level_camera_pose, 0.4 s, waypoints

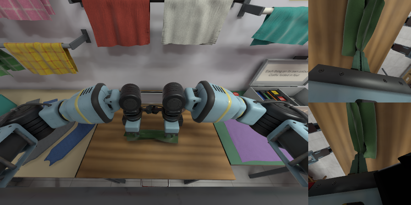R 63 436 203, 1 99 -13, 3 13 99, 1. L -78 450 213, 0 99 -14, -1 -14 -99, 2. Base. Head 0 48. Camera 1309, 0 74 67, 100 0 0
R516609301501599487503513599001 L481612303500599486499486401002 B500500500 E500500

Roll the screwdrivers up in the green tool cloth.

R516609313500597475503525597002 L481612312500597476499476403004 B499500500 E500499
